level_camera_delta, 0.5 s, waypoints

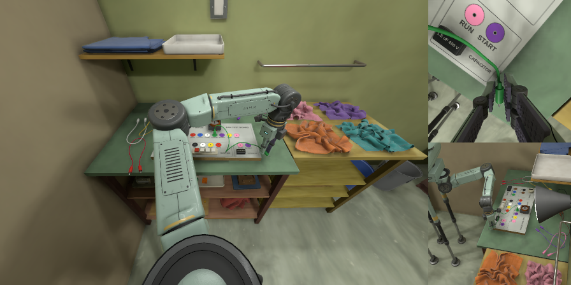R 221 454 436, -2 100 3, 79 -1 62, 13. Base. Camera 511, 0 69 73, 100 0 0

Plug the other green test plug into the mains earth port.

R312460515553522534499 B500500500
